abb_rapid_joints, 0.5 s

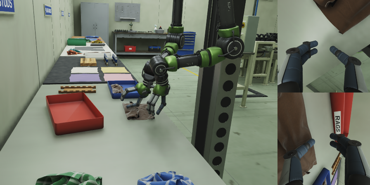R joints -49 -10 84 -13 -64 54, 418 -3 880, 82 -1 -57, 57 -1 82, 39, tips 0 -32 145, 12 24 147, -12 24 146. L joints -4 -22 103 18 -100 36, 302 183 887, 24 7 -97, -81 -53 -24, 32, tips 0 25 145, 12 -24 146, -12 -24 147. Torso joints 830. Base. Camera 637 1257 1316, -22 -93 -29, -98 21 4
T_ROB_R: MoveAbsJ [-48.5,-9.7,83.8,-12.6,-64.4,53.9], vmax, fine, tool0;
T_ROB_R: g_MoveTo 39.2;
T_ROB_R: Set_thumb [0.0,-32.4,145.5];
T_ROB_R: Set_index [11.5,24.2,146.9];
T_ROB_R: Set_middle [-11.5,23.6,146.4];
T_ROB_L: MoveAbsJ [-4.2,-22.2,103.2,18.4,-99.8,35.9], vmax, fine, tool0;
T_ROB_L: g_MoveTo 31.6;
T_ROB_L: Set_thumb [0.0,24.9,145.1];
T_ROB_L: Set_index [11.5,-23.6,146.5];
T_ROB_L: Set_middle [-11.5,-23.9,146.7];
Set_torso [830.1];
Set_base [0.0,0.0,0.0];

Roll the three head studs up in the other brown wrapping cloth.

T_ROB_R: MoveAbsJ [-44.2,-15.6,97.3,4.1,-84.5,52.5], vmax, fine, tool0;
T_ROB_R: g_MoveTo 32.9;
T_ROB_R: Set_thumb [0.0,-25.4,145.5];
T_ROB_R: Set_index [11.5,24.4,146.8];
T_ROB_R: Set_middle [-11.5,23.8,146.4];
T_ROB_L: MoveAbsJ [-10.5,-20.1,101.1,20.1,-102.3,37.5], vmax, fine, tool0;
T_ROB_L: g_MoveTo 32.2;
T_ROB_L: Set_thumb [0.0,25.3,145.2];
T_ROB_L: Set_index [11.5,-23.6,146.3];
T_ROB_L: Set_middle [-11.5,-24.6,146.8];
Set_base [0.1,0.0,0.0];
